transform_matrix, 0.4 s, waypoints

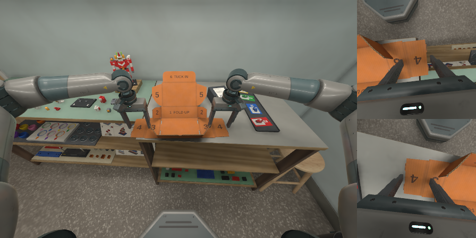R 570 -220 20, 0 3 -100, -1 100 3, 93. L 564 211 19, 0 -3 -100, -1 100 -3, 94. Base. Head 0 45. Camera 137 0 500, 70 0 -71, 0 -100 0
right matrix: -1.000 -0.008 -0.003 0.570 -0.008 1.000 0.028 -0.220 0.003 0.028 -1.000 0.020; gripper: 0.093
left matrix: -1.000 -0.010 -0.004 0.564 -0.010 1.000 -0.028 0.211 0.004 -0.028 -1.000 0.019; gripper: 0.094
base: 0.000 0.000 0.000
head: 0.001 0.784

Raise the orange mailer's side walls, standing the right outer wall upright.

right matrix: -1.000 -0.008 -0.001 0.570 -0.008 1.000 0.029 -0.220 0.001 0.029 -1.000 0.010
left matrix: -1.000 -0.016 -0.005 0.563 -0.016 1.000 -0.027 0.211 0.006 -0.027 -1.000 0.010
